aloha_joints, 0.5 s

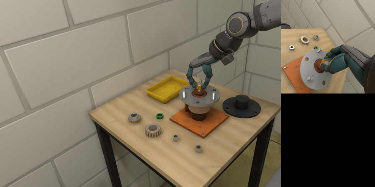R joints -13 -9 -12 125 14 28 -24, 447 41 139, 0 0 -100, 97 25 0, 17, tips 14 25 104, 20 54 105, 6 55 105. Torso joints 449. Base. Camera 67 561 504, 69 -52 -51, -65 -75 -12
[-0.233, -0.153, -0.215, 2.178, 0.241, 0.496, -0.415, 0.21, 0.014, 0.025, 0.104, 0.020, 0.054, 0.105, 0.006, 0.055, 0.105, 0.449, 0.000, 0.000, 0.000]

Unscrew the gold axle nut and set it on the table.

[-0.229, -0.159, -0.209, 2.163, 0.228, 0.517, -0.400, 0.03, 0.013, 0.041, 0.099, 0.019, 0.048, 0.103, 0.005, 0.048, 0.102, 0.449, 0.000, 0.000, 0.000]
